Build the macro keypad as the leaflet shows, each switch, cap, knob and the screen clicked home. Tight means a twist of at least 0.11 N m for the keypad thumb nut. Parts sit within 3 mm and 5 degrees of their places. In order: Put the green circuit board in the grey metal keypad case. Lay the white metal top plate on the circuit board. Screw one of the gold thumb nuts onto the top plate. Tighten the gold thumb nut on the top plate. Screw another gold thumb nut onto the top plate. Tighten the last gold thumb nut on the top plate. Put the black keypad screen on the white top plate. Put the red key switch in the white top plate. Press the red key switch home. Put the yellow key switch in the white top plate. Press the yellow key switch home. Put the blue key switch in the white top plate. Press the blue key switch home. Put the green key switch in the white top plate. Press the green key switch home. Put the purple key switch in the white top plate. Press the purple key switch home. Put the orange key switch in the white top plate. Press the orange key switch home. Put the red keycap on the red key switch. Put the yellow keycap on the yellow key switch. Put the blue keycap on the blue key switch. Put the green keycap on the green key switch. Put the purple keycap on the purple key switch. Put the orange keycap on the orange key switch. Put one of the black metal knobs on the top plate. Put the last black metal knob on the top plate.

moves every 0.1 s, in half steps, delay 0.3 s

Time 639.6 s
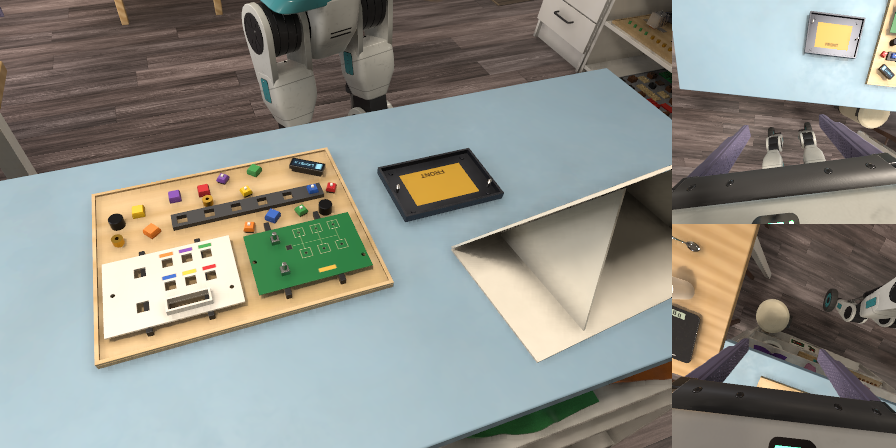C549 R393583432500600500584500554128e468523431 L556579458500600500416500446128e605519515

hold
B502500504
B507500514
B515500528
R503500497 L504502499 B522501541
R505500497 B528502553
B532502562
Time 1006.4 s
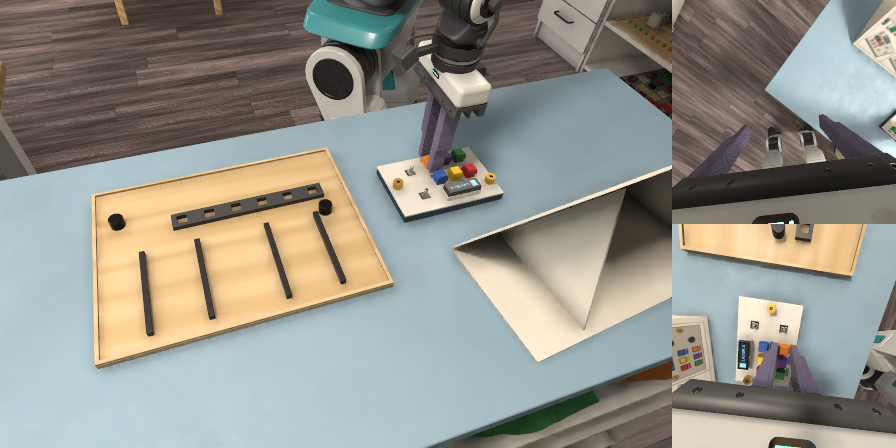C549 R540626398500600500469500595023e583509435 L628579477500600500458500409128e638519551

R401486471
R397494470
R395496470
R393498471
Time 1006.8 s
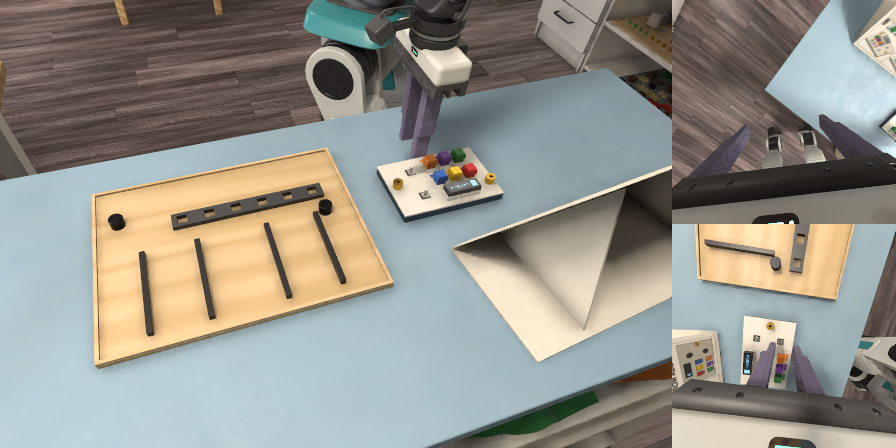C549 R528617395500600500469500595032e578504428 L628580477500600500458500409128e638519551

R393498471498498500500
R395498470
R395500470
R395502470
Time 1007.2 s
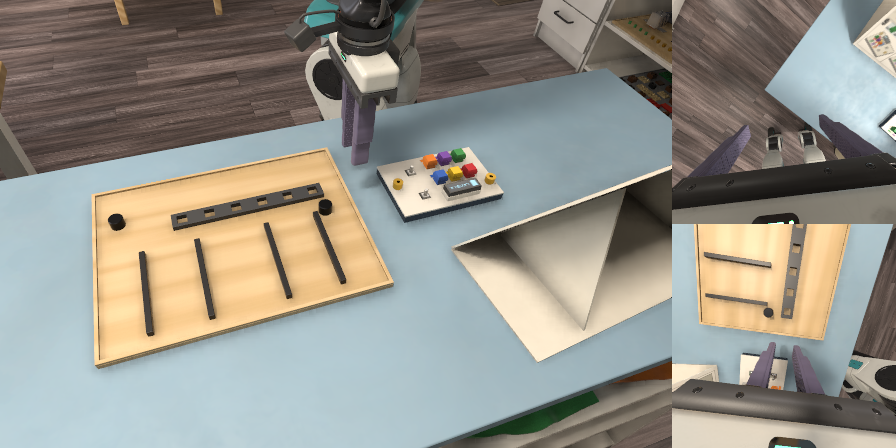C549 R505616389500600500469500595032e564507409 L628579477500600500458500409128e638519551

R395502472
R395504470
R395506470
R395506470
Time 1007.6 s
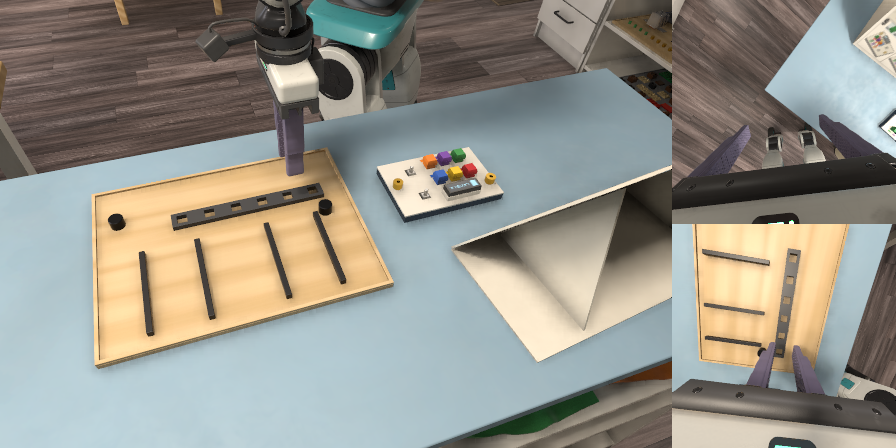C549 R482616382500600500468500595032e546513395 L628579477500600500458500409128e638519551

R395508470
R395508470
R395508470
R397508470
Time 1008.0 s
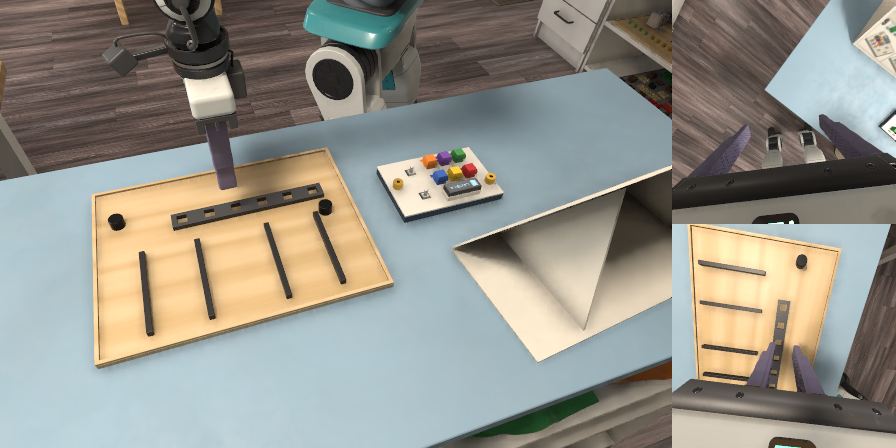C549 R459618376500600500468500595032e526519387 L628579477500600500458500409128e638519551

R397510472
R415514476
R447522483
R475522487
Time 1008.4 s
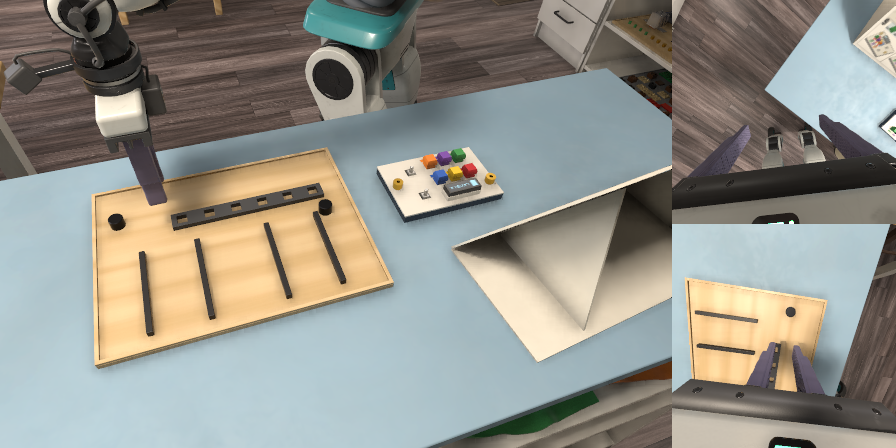C549 R435619370500600501468499595032e504526386 L628579477500600500458500409128e638519551

hold
R500502498
hold
hold
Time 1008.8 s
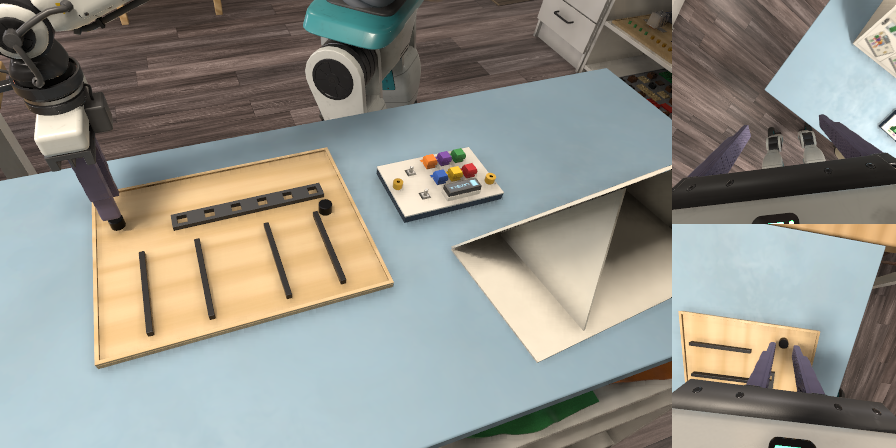C549 R422623366500600500468500595032e489530390 L628579477500600500458500409128e638519551

R502516500500498500500
R502530500
R500532500
R498526500
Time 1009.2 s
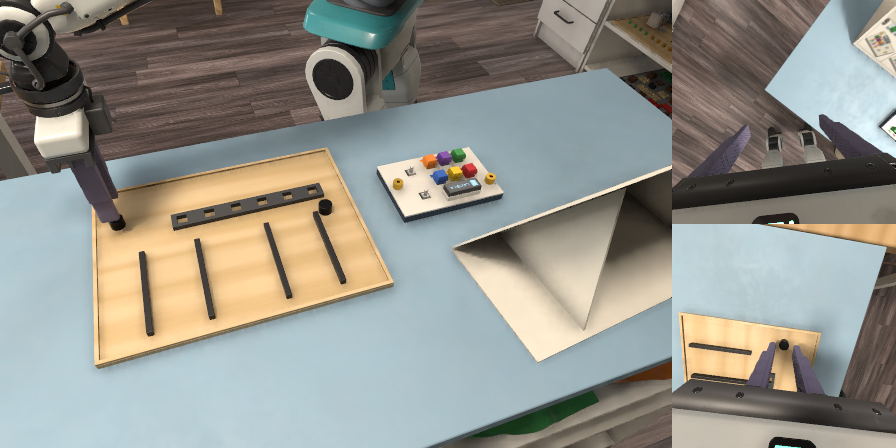C549 R422624366500600500468500595032e489530389 L628579477500600500458500409128e638519551

R500518500
R500508500
R500504500
hold
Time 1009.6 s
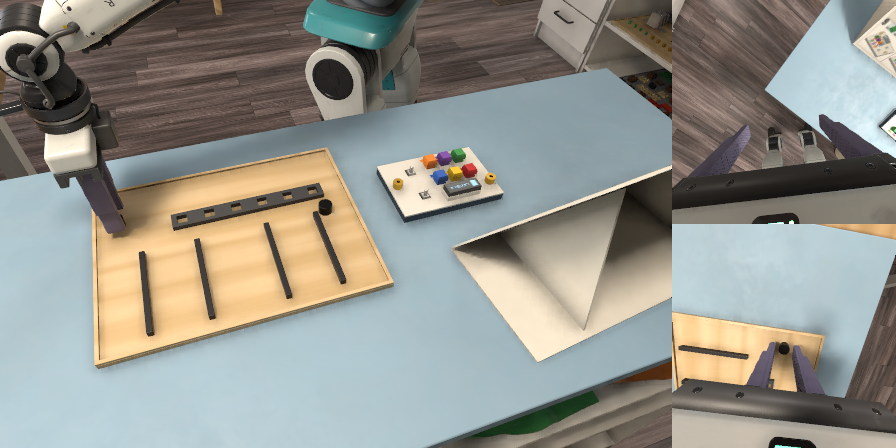C549 R422630366500600500467500594032e486531390 L628579477500600500458500409128e638519551

hold
R500500500500500500469
hold
hold
